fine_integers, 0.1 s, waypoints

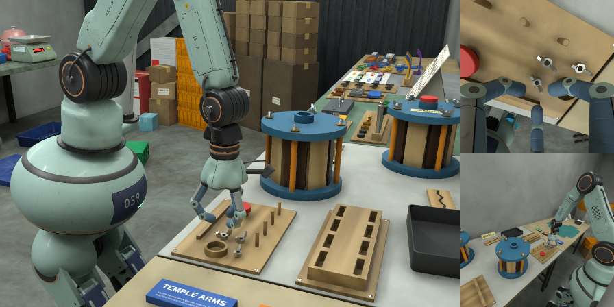R 349 -90 49, -1 0 -100, -11 -99 0, 34, tips 0 -25 133, 22 12 133, -21 12 133. Base. Camera 698 -905 516, -36 87 -33, 92 38 0
34851,-9015,4872,-31334,1771,145,3387,0,-2514,13264,2166,1215,13267,-2149,1244,13297,0,0,0

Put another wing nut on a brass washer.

34822,-9157,1846,-31381,878,144,3954,0,-2711,13261,2387,1383,13264,-2368,1365,13293,8,-20,7
